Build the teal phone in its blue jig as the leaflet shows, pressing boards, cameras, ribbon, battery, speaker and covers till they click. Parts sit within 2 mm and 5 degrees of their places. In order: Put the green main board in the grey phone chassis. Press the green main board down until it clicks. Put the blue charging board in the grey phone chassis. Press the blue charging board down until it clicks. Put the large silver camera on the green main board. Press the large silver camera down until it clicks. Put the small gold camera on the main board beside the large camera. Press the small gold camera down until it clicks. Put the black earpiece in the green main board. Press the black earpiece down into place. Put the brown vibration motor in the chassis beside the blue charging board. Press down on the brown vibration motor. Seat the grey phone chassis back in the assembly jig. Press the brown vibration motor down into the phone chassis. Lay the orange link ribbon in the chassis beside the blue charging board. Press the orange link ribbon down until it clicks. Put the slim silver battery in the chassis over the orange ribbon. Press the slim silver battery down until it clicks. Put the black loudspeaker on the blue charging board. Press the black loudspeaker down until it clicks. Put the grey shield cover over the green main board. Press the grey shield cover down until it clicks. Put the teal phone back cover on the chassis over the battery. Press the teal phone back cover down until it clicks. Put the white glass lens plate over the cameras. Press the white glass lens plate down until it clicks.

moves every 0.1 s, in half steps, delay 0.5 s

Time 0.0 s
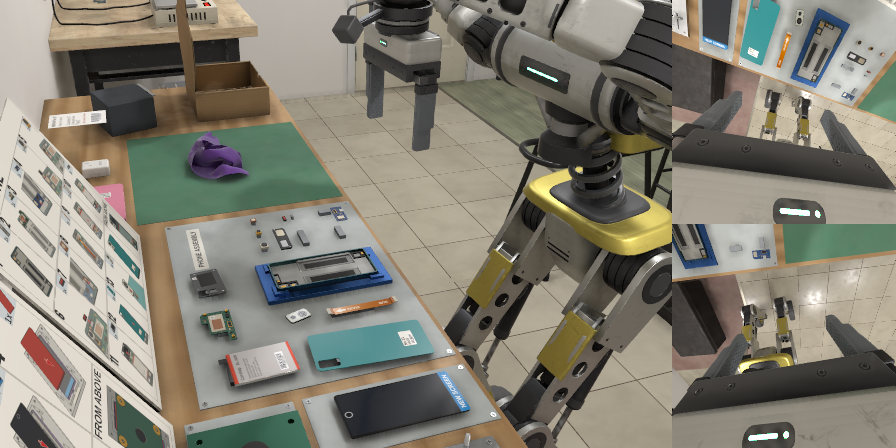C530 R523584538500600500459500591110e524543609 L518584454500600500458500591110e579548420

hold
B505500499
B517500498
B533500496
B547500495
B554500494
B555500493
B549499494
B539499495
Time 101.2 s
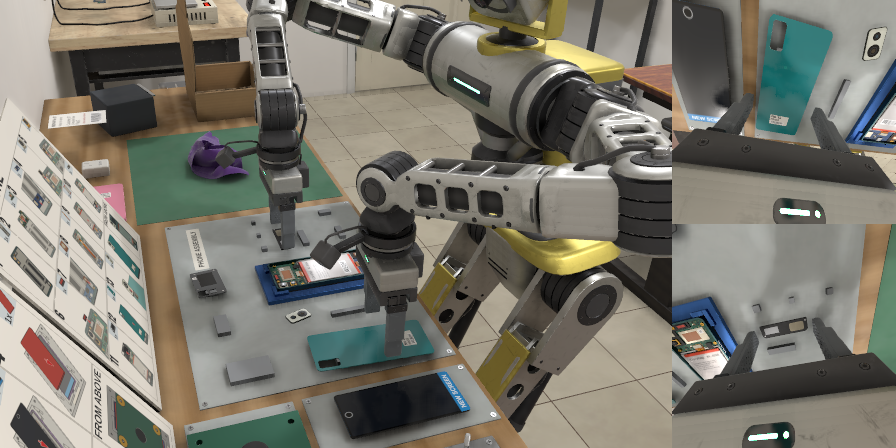C530 R477648495500600500471500596076e471563561 L514643425500600500476500597081e572573384

hold
hold
hold
hold
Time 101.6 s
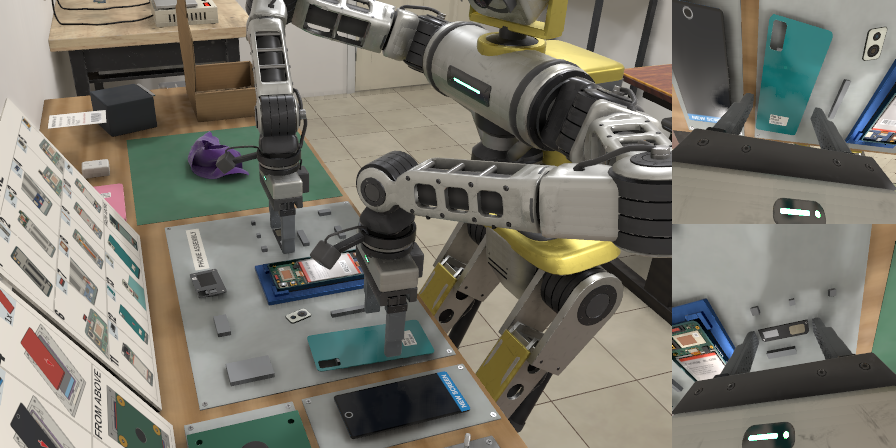C530 R476650495500600500471500596076e471564560 L514643425500600500476500597081e572573384

hold
R500490500
R502478499
R505464497e507476503
R512458493
R531468478
R550484464
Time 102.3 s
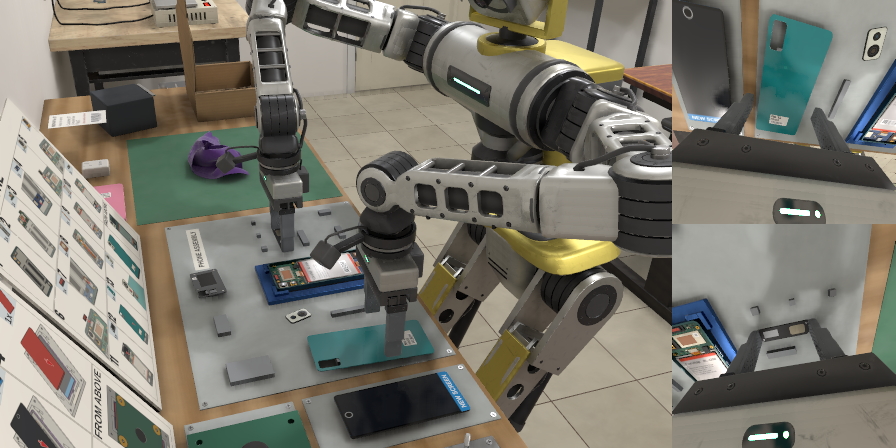C530 R476650495500600500471500596066e471564560 L514643425500600500476500597081e572573384

R572494448
R587498439
R592502436e519490410
R587502439e526490413
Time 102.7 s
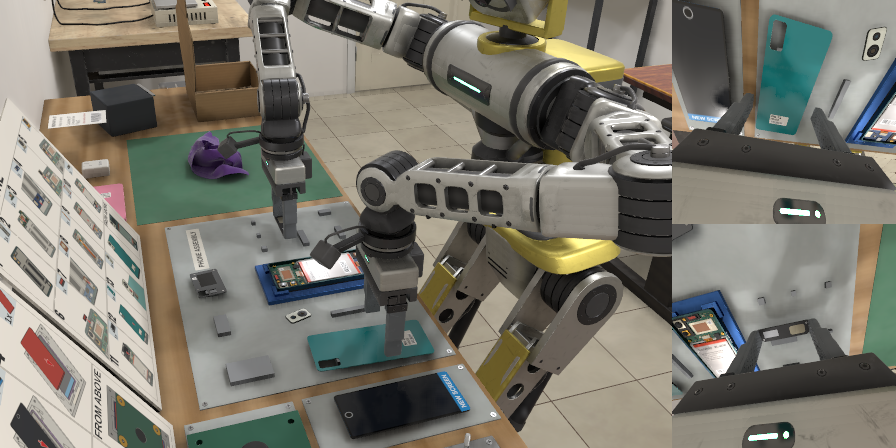C530 R478642493500600500471500596066e472560560 L514643426500600500476500597081e572573384

R573504450
R555508463
R531512478
R513512490
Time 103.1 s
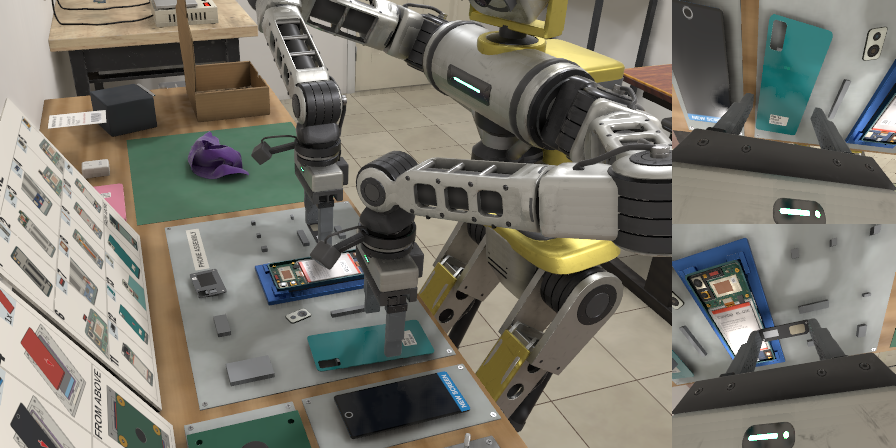C530 R495641482500600500471500596066e474558548 L514643425500600500476500597081e572573384

R502510496
hold
R500502500
hold
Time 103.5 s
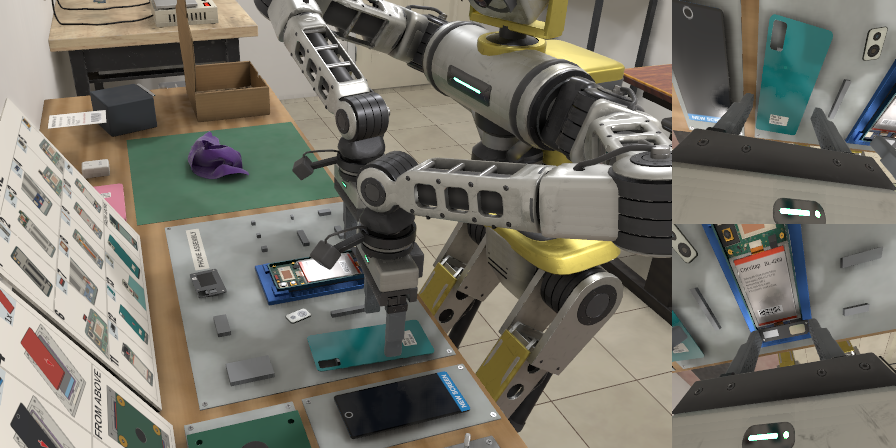C530 R509642472500600500471500596066e479557532 L514643425500600500476500597081e572573384

hold
hold
hold
hold
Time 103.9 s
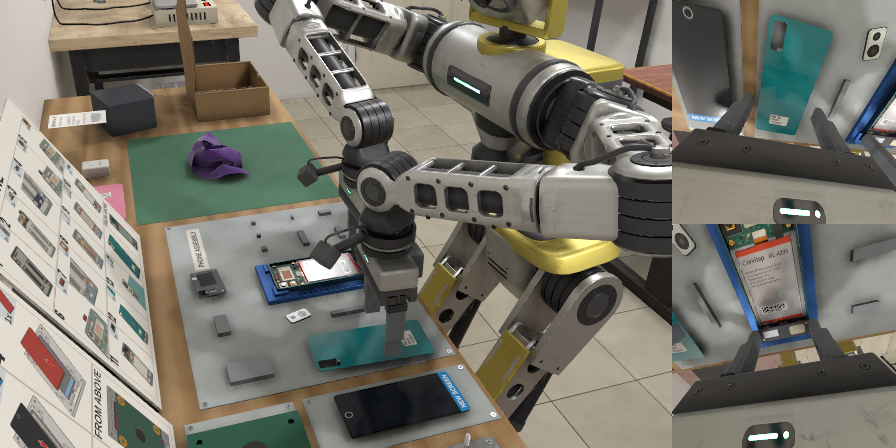C530 R510644472500600500471500596066e479558530 L514643425500600500476500597081e572573384

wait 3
R500502500
R500506500
R500508500
R500506500
R500504500
hold
R500502500
R500500500500500500504
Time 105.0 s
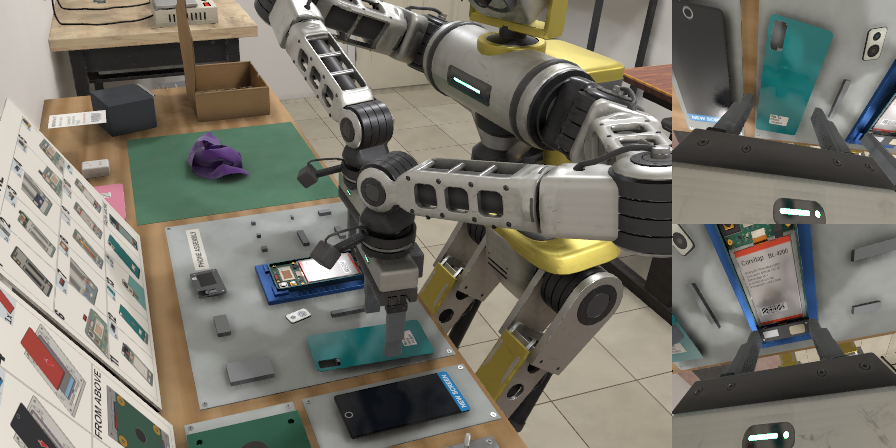C530 R510645472500600500471500596066e479558530 L514643425500600500476500597081e572573384

hold
hold
hold
R500498500
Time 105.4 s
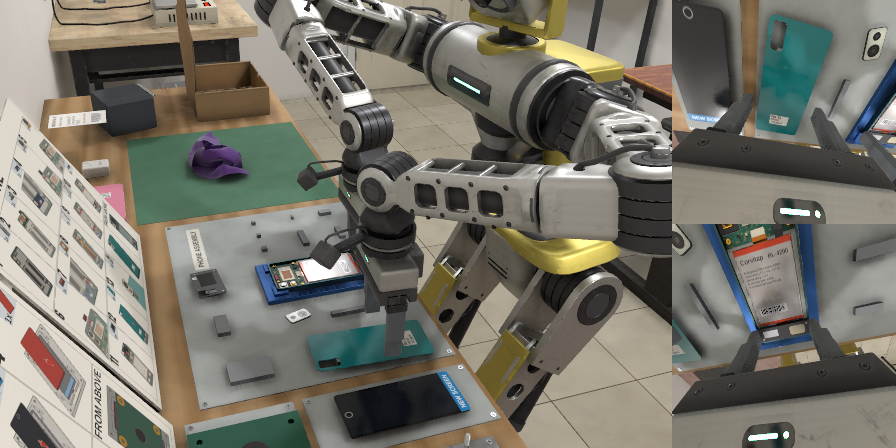C530 R509645472500600500471500596066e479559529 L514643425500600500476500597081e572573384

hold
R500498500
hold
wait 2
R500500500500500500460
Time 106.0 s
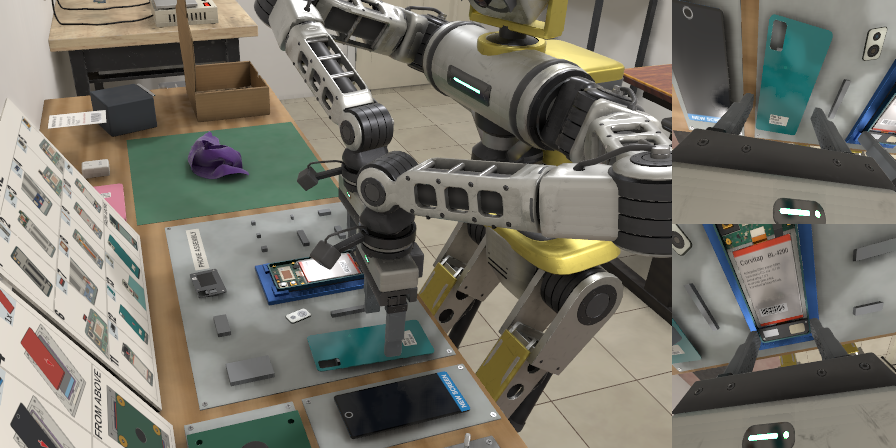C530 R510645472500600500471500596070e479559529 L514643425500600500476500597081e572573384

R500500500500500500460
R500500500500500500460
R500500500500500500469
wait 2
R500502500
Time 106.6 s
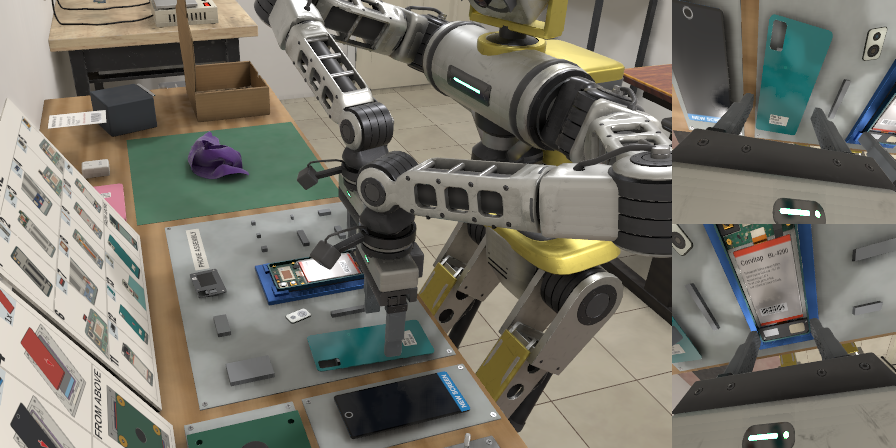C530 R510645472500600500471500596062e479559529 L514643425500600500476500597081e572573384

R497506499
R497510499
R500512500
R500514500
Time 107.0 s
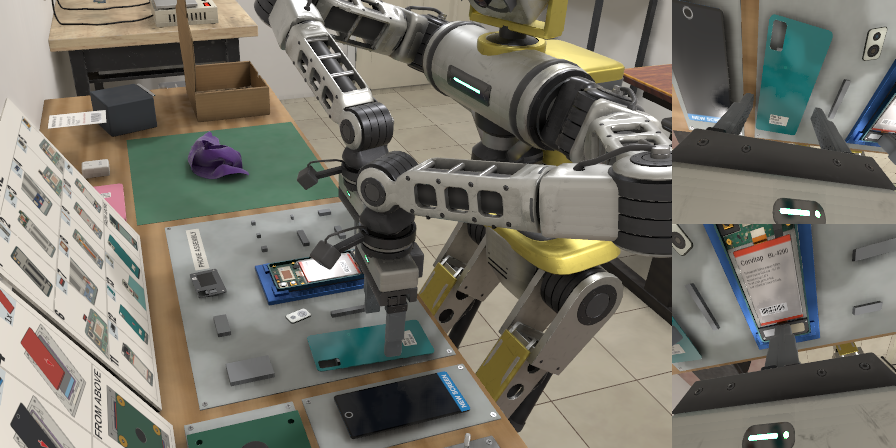C530 R510645472500600500471500596000e479559529 L514643425500600500476500597081e572573384

hold
hold
hold
R498502501
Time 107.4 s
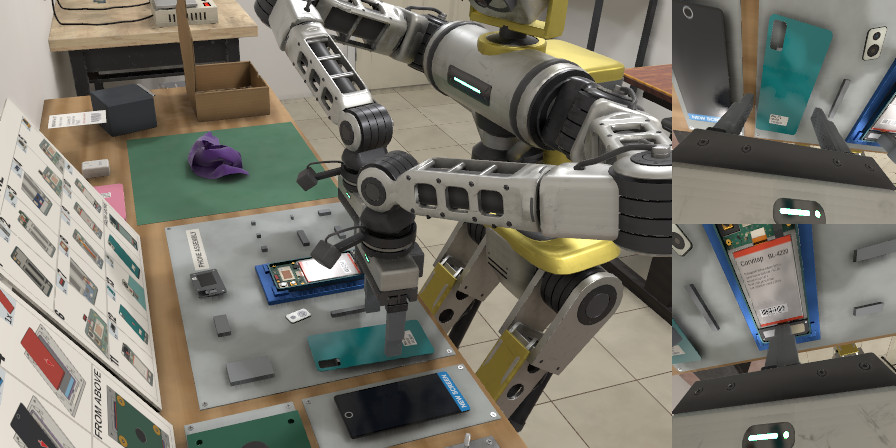C530 R509646472500600500471500596000e479559529 L514643426500600500476500597081e572573384

R498494501
R497488499
R494486499500498500500
R481486496
R464484492500498500540
R438488487500496500540
R411494482500494500540e487512517
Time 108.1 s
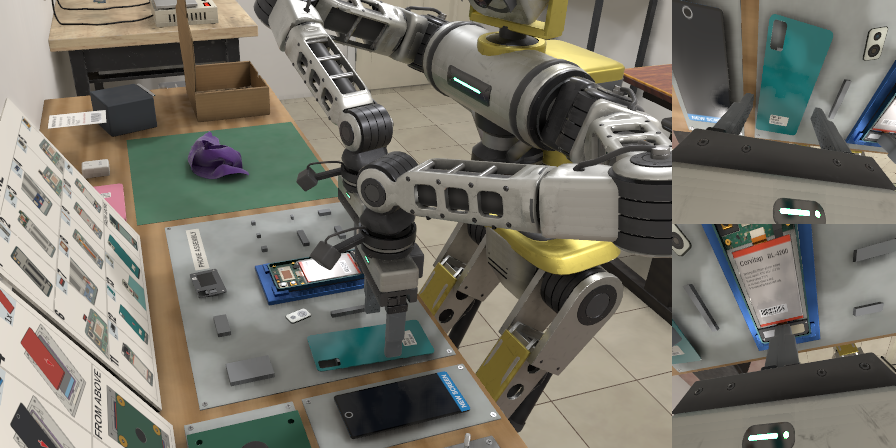C530 R509645472500600500471500596000e479559529 L514644425500600500476500597081e572573384

R386498479500494500537e487520513
R371500474500494500500
R366502475500494500500
R368500474499494503500
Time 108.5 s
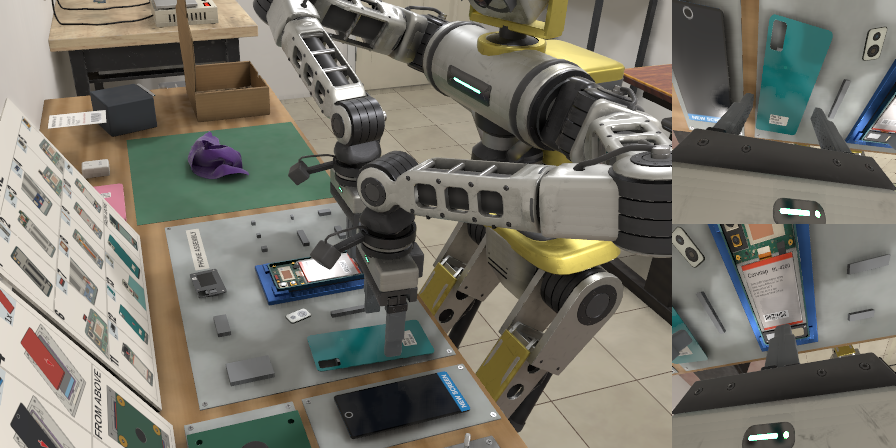C530 R505642471500600500470500595010e478558531 L514643425500600500476500597081e572573384

R384500476499492503500
R403500480
R431504484500494500500
R458506489
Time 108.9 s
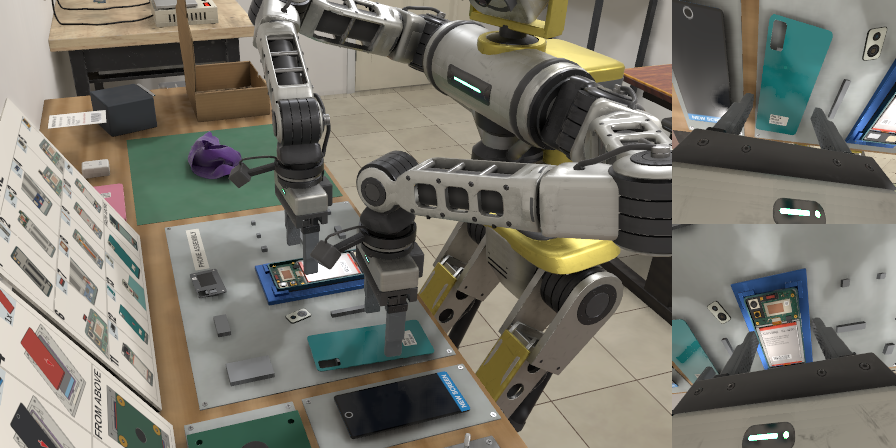C530 R483641466500600500466500594076e475563534 L514643425500600500476500597081e572573384

R480508494499496503500
R492508498
R499508498
R499504498500500500500
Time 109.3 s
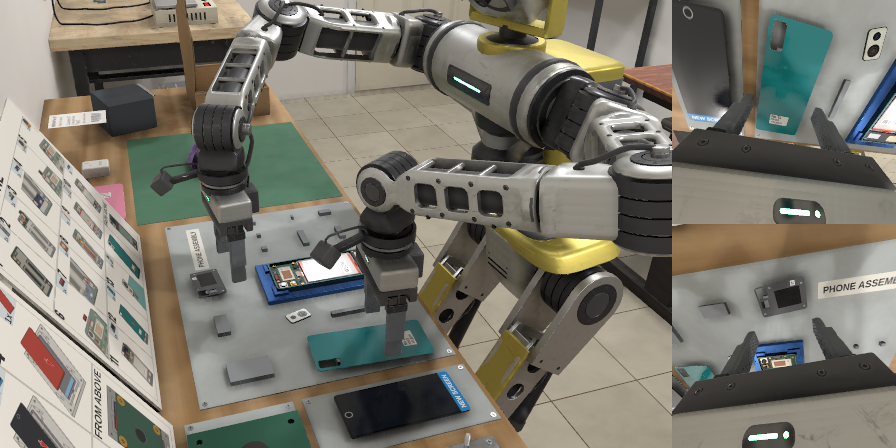C530 R458641462500600500461500592076e475571530 L514643425500600500476500597081e572573384

hold
hold
hold
hold
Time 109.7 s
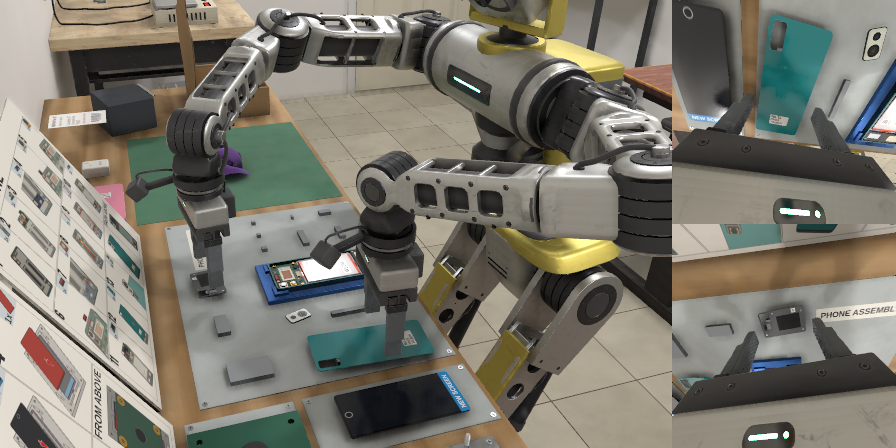C530 R452643460500600500459500591076e476574527 L514643425500600500476500597081e572573384

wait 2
R500502500500502500500
R499508498500504500500
R496514498500504500500
R497518499
R500520500500502500500
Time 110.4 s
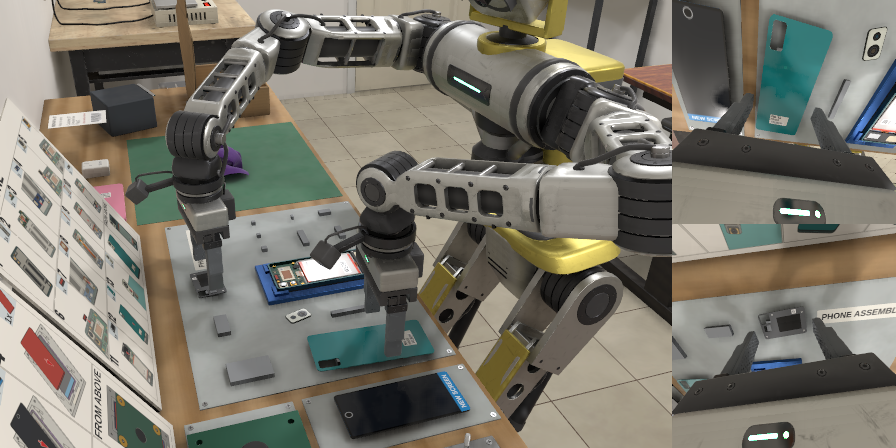C530 R451643460500600500459500591076e476575527 L514643425500600500476500597081e572573384

R502516499
R500510500
hold
hold
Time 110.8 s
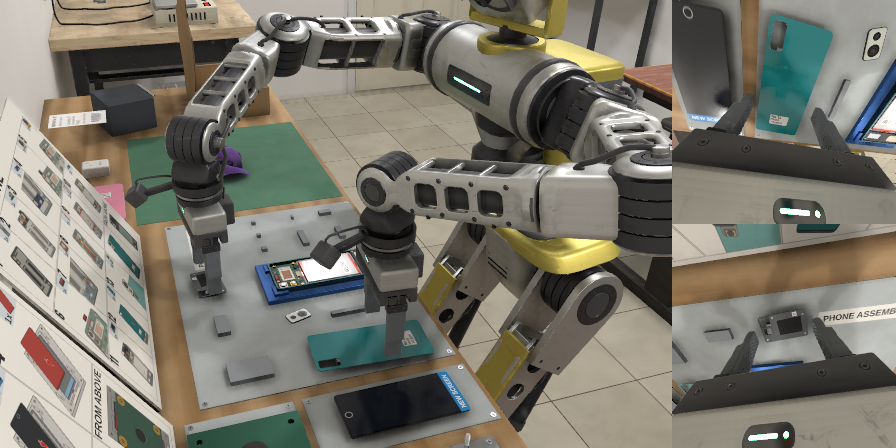C530 R451645460500600500461500592076e476576526 L514643425500600500476500597081e572573384

R500500500500500500488
hold
hold
hold
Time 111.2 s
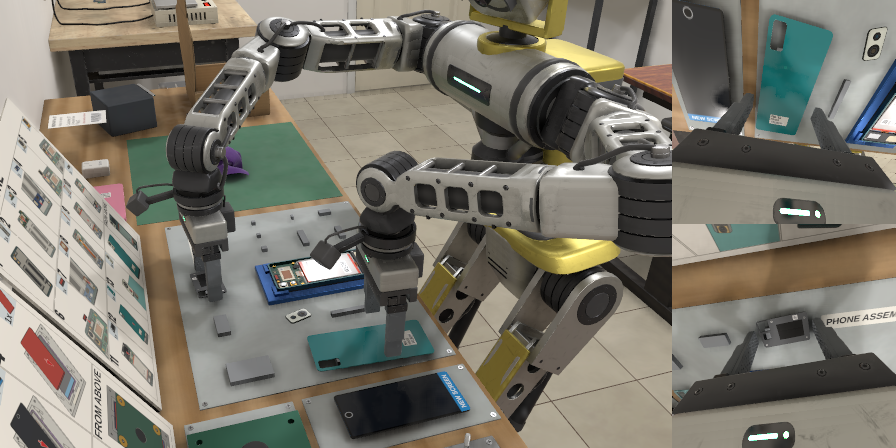C530 R451648460500600500461500592076e476578526 L514643425500600500476500597081e572573384

hold
hold
R500490500
R502482499
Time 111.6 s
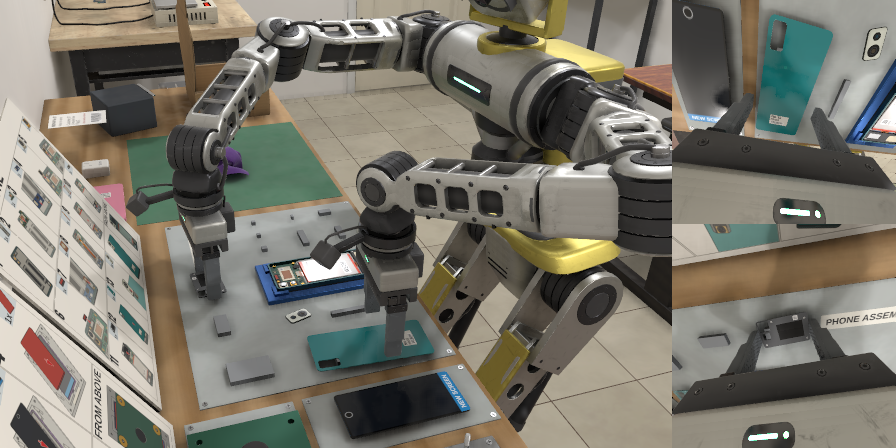C530 R451648460500600500461500592066e476578526 L514643425500600500476500597081e572573384

R507470500
R518466503500502500500
R543474504500504500500e499464517
R568488507500506500500
R589496510502508499500
R596498511500508500500
R588504509499508498500
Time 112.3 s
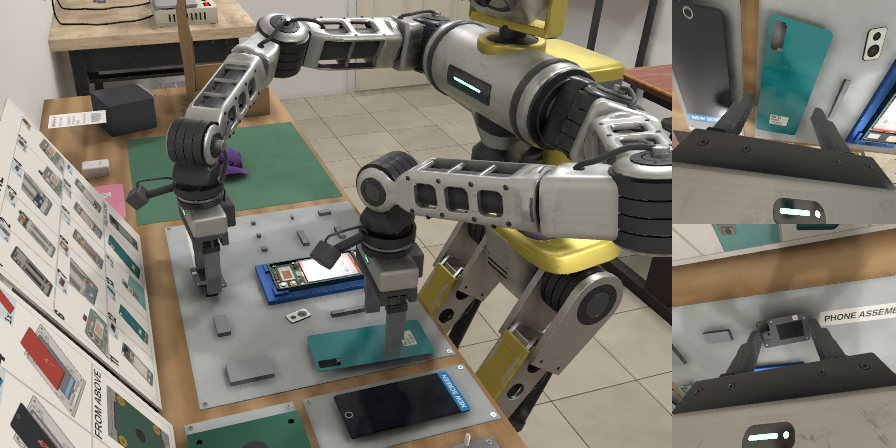C530 R452645460500600500461500592066e476576526 L514643425500600500476500597081e572573384

R572508509501506497500
R544510506502504499500
R522512501500502500500
R507510500
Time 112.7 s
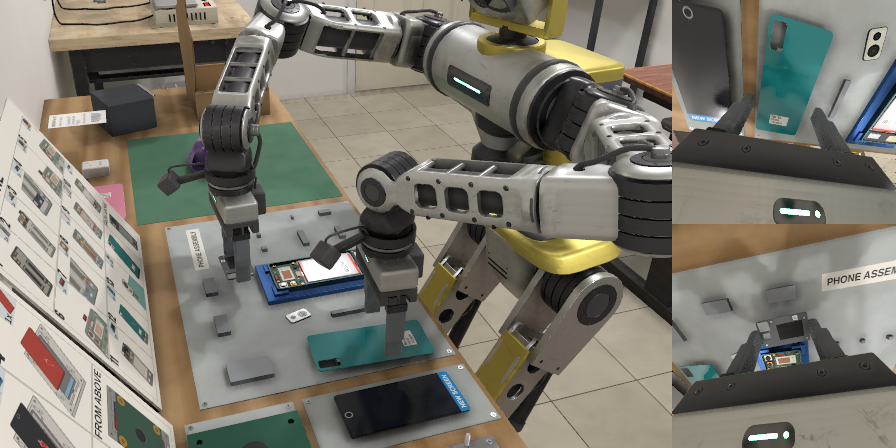C530 R465641461500600500465500594066e475568530 L514643425500600500476500597081e572573384

R502506499
R500502500
hold
hold
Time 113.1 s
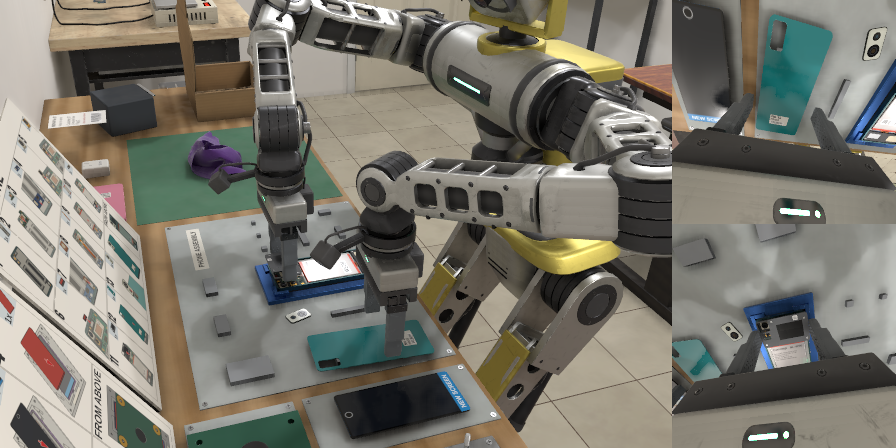C530 R480642463500600500470500595066e476565532 L514643425500600500476500597081e572573384

hold
hold
hold
hold
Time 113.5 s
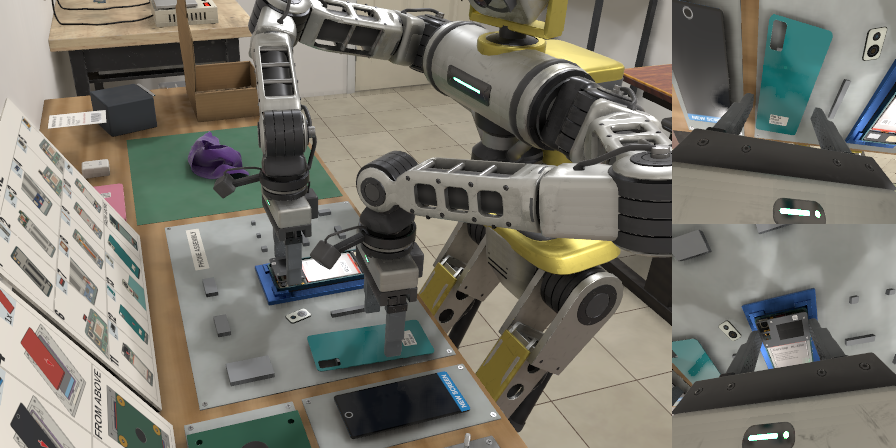C530 R481644463500600500470500595066e476566531 L514643425500600500476500597081e572573384

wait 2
R500502500
R500506500
R502508499
R502506499
R500504500
hold
R500502500
R500502500500500500504
